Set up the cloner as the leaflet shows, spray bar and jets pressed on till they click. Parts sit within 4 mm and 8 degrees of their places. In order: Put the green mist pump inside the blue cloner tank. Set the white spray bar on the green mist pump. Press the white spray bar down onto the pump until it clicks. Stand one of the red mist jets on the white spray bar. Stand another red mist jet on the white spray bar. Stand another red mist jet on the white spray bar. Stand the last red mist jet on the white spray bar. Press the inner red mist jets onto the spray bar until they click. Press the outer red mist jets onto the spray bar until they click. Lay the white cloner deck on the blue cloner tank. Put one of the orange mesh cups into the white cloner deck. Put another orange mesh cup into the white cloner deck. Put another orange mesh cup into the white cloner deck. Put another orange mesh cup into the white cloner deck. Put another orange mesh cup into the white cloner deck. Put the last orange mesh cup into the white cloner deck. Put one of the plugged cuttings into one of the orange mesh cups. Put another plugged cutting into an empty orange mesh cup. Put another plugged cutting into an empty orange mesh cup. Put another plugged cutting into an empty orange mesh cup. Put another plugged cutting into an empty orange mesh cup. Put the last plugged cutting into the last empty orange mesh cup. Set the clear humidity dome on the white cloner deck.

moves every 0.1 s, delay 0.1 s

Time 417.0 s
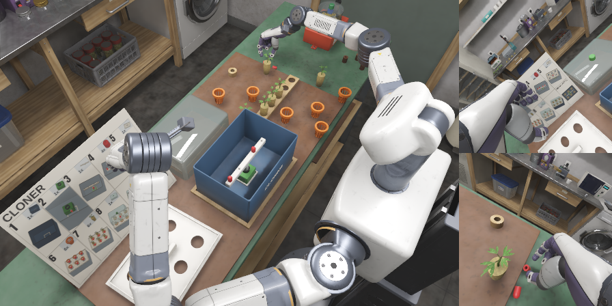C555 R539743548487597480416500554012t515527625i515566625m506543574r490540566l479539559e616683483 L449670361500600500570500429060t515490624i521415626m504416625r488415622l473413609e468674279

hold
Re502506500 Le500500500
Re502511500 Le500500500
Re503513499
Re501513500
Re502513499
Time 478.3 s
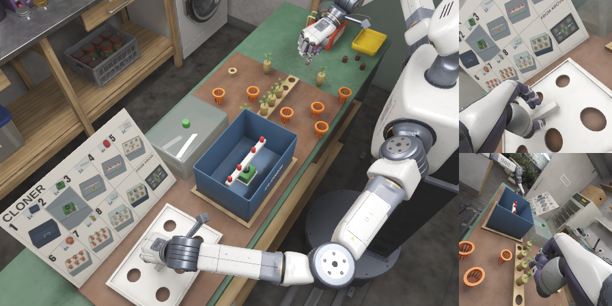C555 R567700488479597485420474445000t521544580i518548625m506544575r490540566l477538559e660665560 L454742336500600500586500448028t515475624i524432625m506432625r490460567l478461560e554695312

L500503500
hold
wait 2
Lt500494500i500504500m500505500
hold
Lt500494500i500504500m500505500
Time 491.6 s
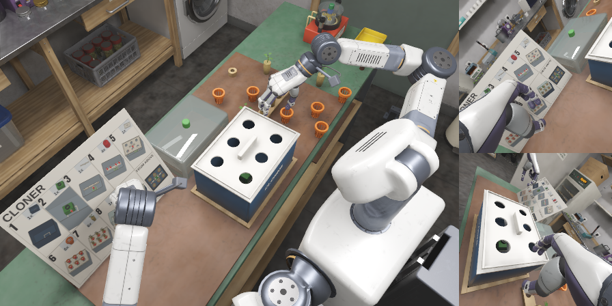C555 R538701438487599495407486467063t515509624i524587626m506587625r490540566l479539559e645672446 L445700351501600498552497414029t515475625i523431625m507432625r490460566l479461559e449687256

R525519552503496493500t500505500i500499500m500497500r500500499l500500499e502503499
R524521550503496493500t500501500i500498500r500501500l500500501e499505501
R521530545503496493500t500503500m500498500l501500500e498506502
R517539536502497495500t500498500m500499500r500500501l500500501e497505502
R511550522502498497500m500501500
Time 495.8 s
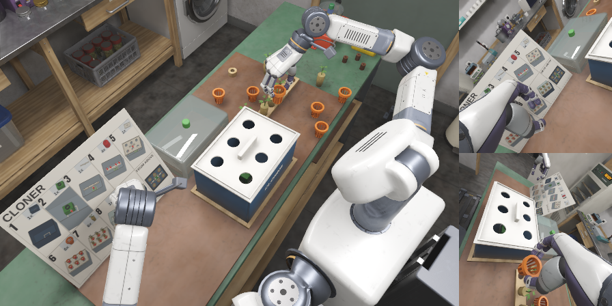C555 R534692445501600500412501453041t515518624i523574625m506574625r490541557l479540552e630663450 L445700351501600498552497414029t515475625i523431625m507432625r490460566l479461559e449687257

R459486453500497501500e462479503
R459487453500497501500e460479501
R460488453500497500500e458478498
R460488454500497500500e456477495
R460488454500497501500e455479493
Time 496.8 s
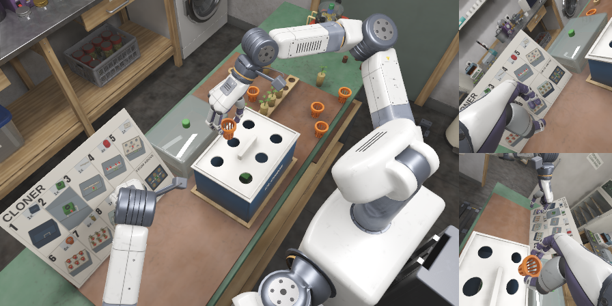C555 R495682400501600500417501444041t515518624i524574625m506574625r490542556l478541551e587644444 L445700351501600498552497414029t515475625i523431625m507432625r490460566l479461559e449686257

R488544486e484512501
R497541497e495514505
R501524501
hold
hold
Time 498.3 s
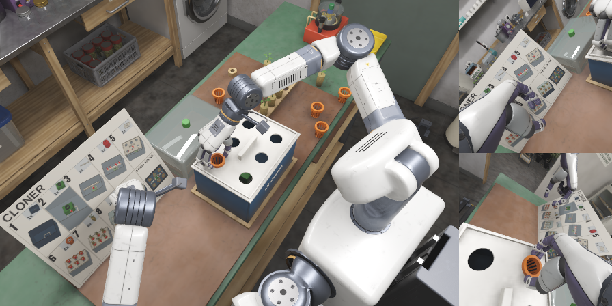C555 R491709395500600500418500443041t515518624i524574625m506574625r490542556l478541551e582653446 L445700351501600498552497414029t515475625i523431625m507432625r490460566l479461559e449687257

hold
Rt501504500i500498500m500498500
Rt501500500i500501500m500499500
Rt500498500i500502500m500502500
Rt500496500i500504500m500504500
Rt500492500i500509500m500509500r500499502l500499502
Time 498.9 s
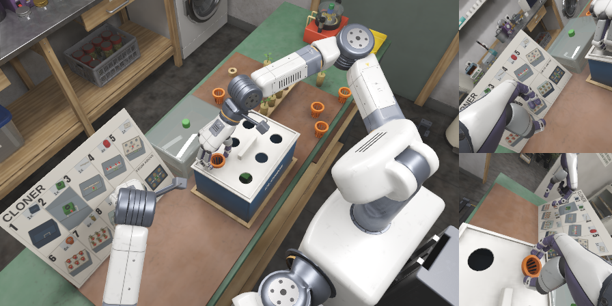C555 R490709394500600500418500443044t516517625i524575626m506575625r490542556l478541551e582653446 L445700351501600498552497414029t515475625i523431625m507432625r490460566l479461559e449687257

Rt500491500i500510500m500508500l501498503
R500500500t500494500i500508500m500506500r500499506l501499505
Rt500499500i500502500m500504500r500499504
R500490500t500502500i500499500l500500502e501492497
R500471500r500500502l500500502
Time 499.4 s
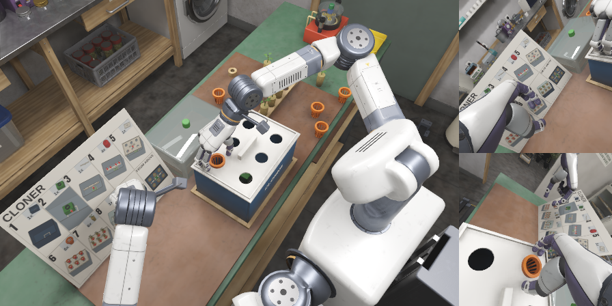C555 R491709394500600500418500443062t515508625i524585626m506585625r490540562l479540556e582653446 L445700351501600498552497414029t515475625i523431625m507432625r490460566l479461559e449687257

R499463510500503500500m500499500r500500502
R500471528500506500500m500498500r500500502l500500502
R500488547500510500500r500500502
R499501556500511500500r500500502l500500501e519507508
R499508559500512500500e517508507
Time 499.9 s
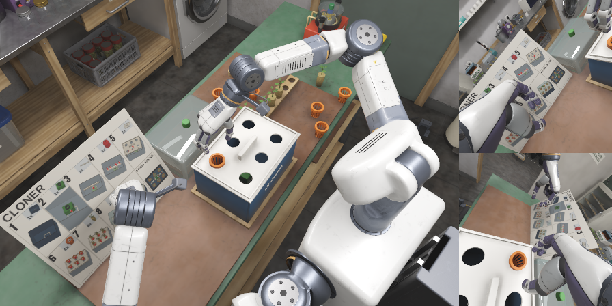C555 R490697406500600500413500451059t515510625i524584626m506584625r490540565l478539559e589651447 L445700351501600498552498414029t515475625i523431625m507432625r490460566l479461559e449687257

R499510558500512499500e514508506
R499510557500512500500e512510506
R499510559501512500500
R499510559501512500500
R499510559500513500500
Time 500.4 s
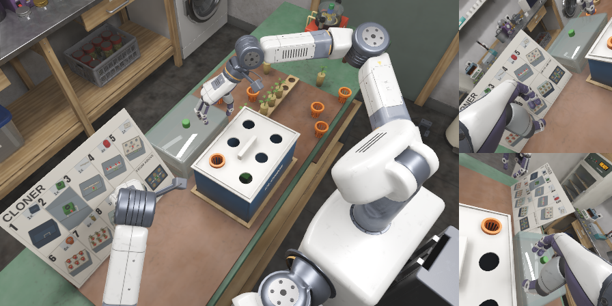C555 R490702435500600500405500469059t515510625i524584626m506584625r490540566l478539559e594656450 L445700351501600498552497414029t515475625i523431625m507432625r490460566l479461559e449687257

R499509558500513500500
R499510557501512500500e499507502
R499510557501512500500e496505501
R499510557501512500500
R499510557500512500500
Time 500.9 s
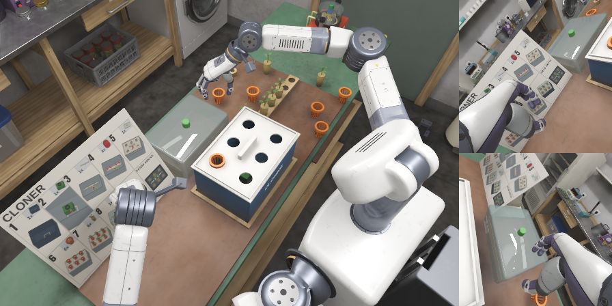C555 R490707463500600500401500490059t515510625i524584626m506584625r490540566l478539559e593660451 L445700351501600498552497414029t515475625i523431625m507432625r490460566l479461559e449687257

R499511558500512500500
R499518554501511500500
R499529546501510500500
R499541532501507500500e488520501
R499550516e494522502
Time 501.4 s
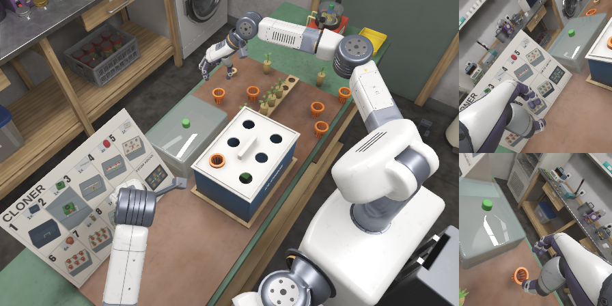C555 R490714487501600499400501506059t515510625i524584626m506584625r490540566l478539559e587667452 L445700351501600498552497414029t515475625i523431625m507432625r490460566l479461559e449687257

R500545504e500519502
R501526500
R500507500
hold
hold
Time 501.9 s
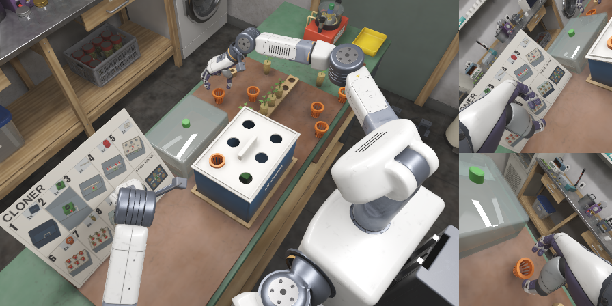C555 R490730491500600500400500509059t515510625i524584626m506584625r490540566l478539559e585674452 L445700351501600498552497414029t515475625i523431625m507432625r490460566l479461559e449687257

R500510499
R500520498
R500523499
R500515500
R500507500
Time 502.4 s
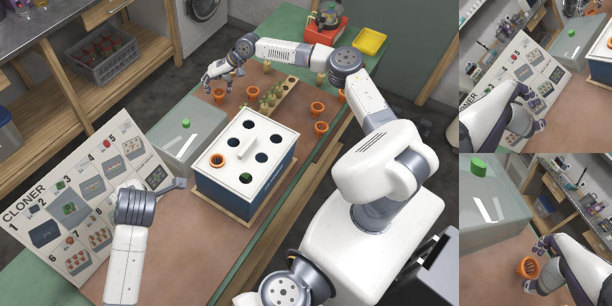C555 R490736490500600500400500509059t515510625i524584626m506584625r490540566l478539559e585677453 L445700351501600498552497414029t515475625i523431625m507432625r490460566l479461559e449687257

hold
hold
hold
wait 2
Rt500504500i500496500m500495500
hold
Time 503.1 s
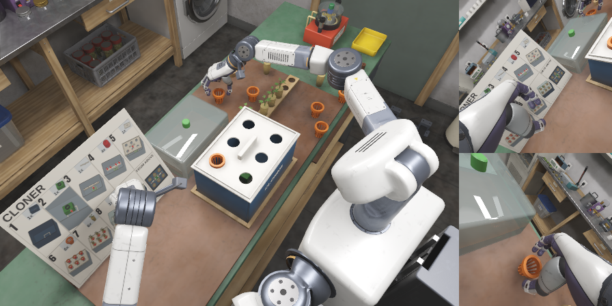C555 R490737490500600500400500509057t515511625i524583626m506583625r490540566l478539559e585678453 L445700351501600498552497414029t515475625i523431625m507432625r490460566l479461559e449687257

Rt500504500i500495500m500495500
Rt500504500i500495500m500495500
Rt499504500i500495500m500495500
Rt499504500i500494500m500495500
Rt500504500i500494500m500495500
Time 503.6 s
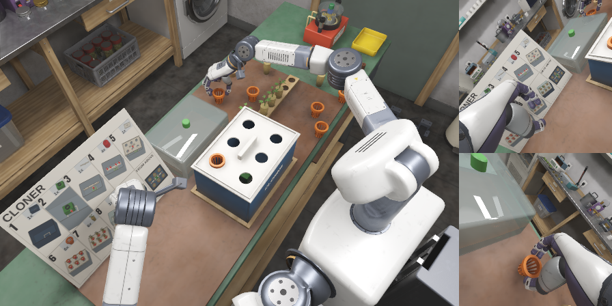C555 R490737490500600500400500509044t515516625i524575626m506575625r490540566l478539559e585678453 L445700351501600498552497414029t515475625i523431625m507432625r490460566l479461559e449687257

Rt500499500i500494500m500500499
Rt500504499i500498499m500499499
Rt501510498i499498499m500497499r500500498l501500498
R500491500t501512498i499498499m500496499r500500497
R500475500t501510499i499495499m500495499r500500497l501501497
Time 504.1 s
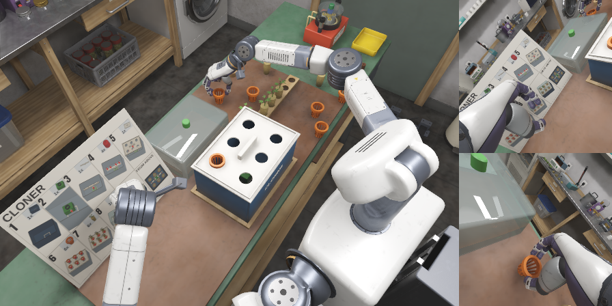C555 R490737490500600500400500509041t515518624i524574625m506574625r490540564l479539558e585677453 L445700351501600498552497414029t515475625i523431625m507432625r490460566l479461559e449687257

R500457498t500508499r500500497e503476498
R501447495500499500500r500500497l500500498
R503447484500497500500r500500497l500500498
R506455469499495500500
R509464456500492500500r500501497l500501498e524477500
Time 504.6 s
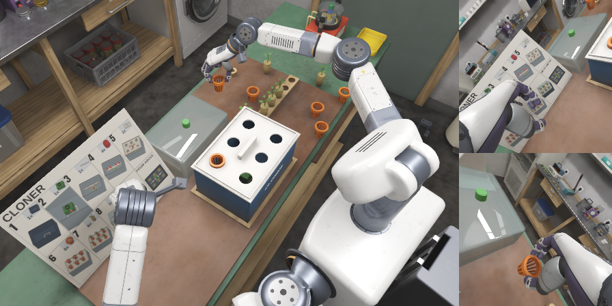C555 R490716486500600500400500507041t515518624i524573625m506574625r490540560l479540554e587668452 L445700351501600498552497414029t515475625i523431625m507432625r490460566l479461559e449686256

R511471450500491500500e525478499
R511475446500490500500e523480498
R511477445499490500500r499501498l500501498e519484498
R511478444499490500500e517485497
R511478446499491499500
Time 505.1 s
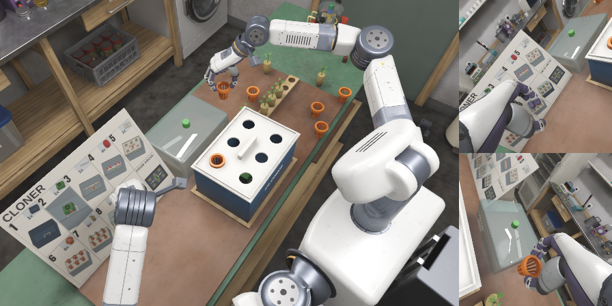C555 R496702459500600500401500490041t515518624i524573625m506574625r490542556l478542551e600657451 L445700351501600498552497414029t515475625i523431625m507432625r490460566l479461559e449687257

R511478446499491499500r500502499
R511477445499490500500
R511477445500490500500e508486495
R511477445500490500500e505482493
R511478446499490499500
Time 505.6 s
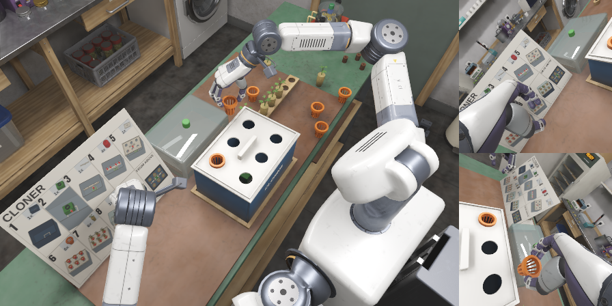C555 R501691432500600501403500474041t515518624i524573625m506574625r490543556l478542551e605650449 L445700351501600498552497414029t515475625i523431625m507432625r490460566l479461559e449686257

R511478445499490500500
R511477445499490500500
R511477445500491500500e496483491
R511478446500491499500e494481490
R511478445500490500500e492481489
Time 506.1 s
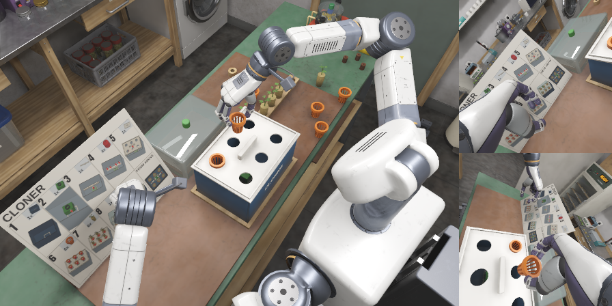C555 R506680405500600501409500459041t515518624i524573625m506574625r490543556l478542551e604642445 L445700351501600498552497414029t515475625i523431625m507432625r490460566l479461559e449687257

R511483444499490500500e490484490
R512492443499489500500e488486490
R510510453499490500500e488493494
R506533469499493500500e489503501
R503549485499496500500e491511506
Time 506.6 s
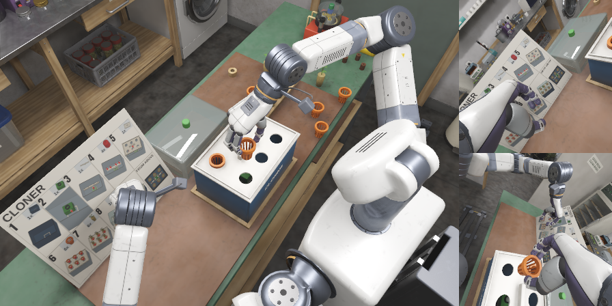C555 R511680381500600500416500445041t515518624i524573625m506574625r490543556l478542551e598637442 L445700351501600498552497414029t515475625i523431625m507432625r490460566l479461559e449687257

R501554496e492515508
R501542500500499500500e494512506
R501522500500499500500e497507503
R500506499
hold
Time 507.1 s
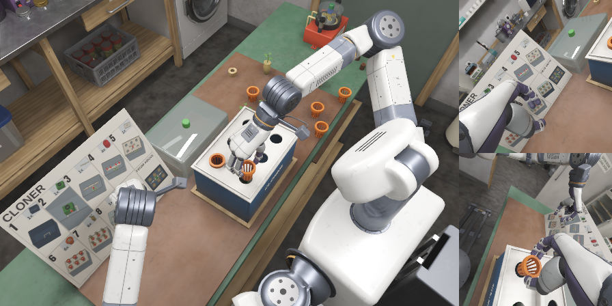C555 R511697380500600500418500443041t515518624i524573625m506574625r490543556l478542551e596641444 L445700351501600498552497414029t515475625i523431625m507432625r490460566l479461559e449687257

hold
hold
hold
R500500501
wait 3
R500508500
R499517500
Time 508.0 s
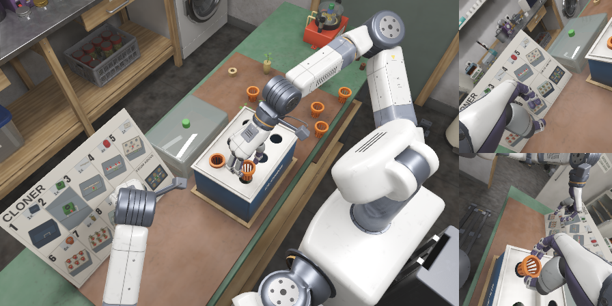C555 R511697381500600500418500443041t515518624i524573625m506574625r490543556l478542551e596642444 L445700351501600498552497414029t515475625i523431625m507432625r490460566l479461559e449687257

R499524500
R499524500
R500520500
R501514500e497501500
R500508500
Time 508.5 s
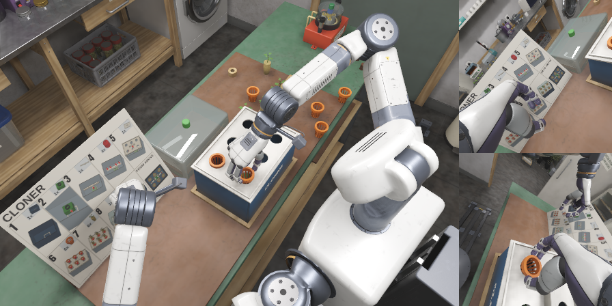C555 R511707381500600500418500443041t515518624i524573625m506574625r490543556l478542551e594645445 L445700351501600498552497414029t515475625i523431625m507432625r490460566l479461559e449687257

R500503500
hold
hold
Rt500506500i500497500m500496499
Rt500502500i500499500m500499500
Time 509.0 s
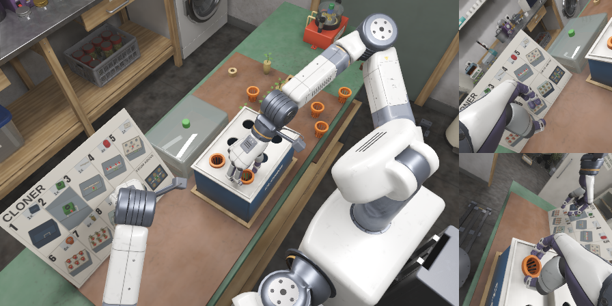C555 R511709381500600500418500443041t515517624i524574625m506574625r490543556l478542551e594644445 L445700351501600498552497414029t515475625i523431625m507432625r490460566l479461559e449686256

Rt500499500i500501500m500501500
Rt500497500i500503500m500503500
Rt500495500i500505500m500505500
Rt500492500i500509500m500509500r500498504l501498502
Rt500495500i500507500m500507500l500499503
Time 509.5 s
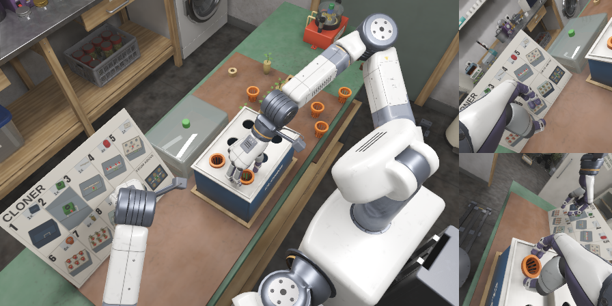C555 R511708381500600500418500443050t515513624i524578625m506578625r490543556l478542551e594644445 L445700351501600498552497414029t515475625i523431625m507432625r490460566l479461559e449686256

Rt500498500r500498507l501498506
R500497500r500500504l500499504
R500481500r500500504l500500502
R500464503l500500502
R501463519500501500500r500500502
